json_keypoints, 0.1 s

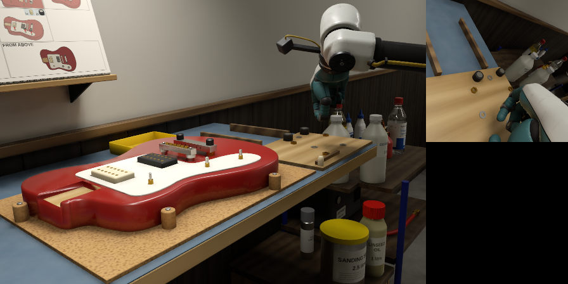R 377 -539 80, 0 0 -100, 20 -98 0, 10, tips 17 29 106, 18 65 108, 6 43 74, -10 40 66, -21 39 59. Base. Camera 343 369 258, 29 -93 -24, -96 -29 -4
{"arm": {"points": [376.5, -539.3, 200.1, 374.1, -524.6, 80.1, 380.0, -553.9, 80.1], "thumb": [17.1, 29.1, 106.2], "index": [17.7, 64.6, 107.7], "middle": [6.0, 43.4, 74.0], "ring": [-9.9, 40.1, 65.7], "little": [-20.9, 39.2, 59.4]}, "base": [0.0, 0.0, 0.000]}

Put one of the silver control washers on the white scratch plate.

{"arm": {"points": [353.2, -574.3, 192.0, 352.2, -558.9, 72.0, 355.2, -589.7, 72.0], "thumb": [17.1, 28.5, 106.6], "index": [17.6, 65.4, 108.0], "middle": [5.7, 43.5, 74.3], "ring": [-10.1, 40.2, 66.0], "little": [-20.6, 39.3, 59.6]}, "base": [-0.1, 0.1, 0.000]}
